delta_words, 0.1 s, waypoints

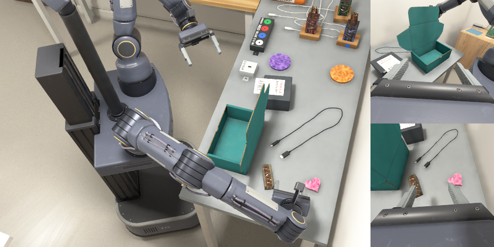R 171 1251 528, 16 61 78, 96 10 -27, 74. L -87 1127 1020, 36 33 -87, -92 0 -38, 110. Base. Camera 2178, -12 83 54, 99 14 0

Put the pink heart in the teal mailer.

R right 65 down 24 away 5 tipnear 4 cw 7 tipright 3 L right 0 tipaway 0 B500500500
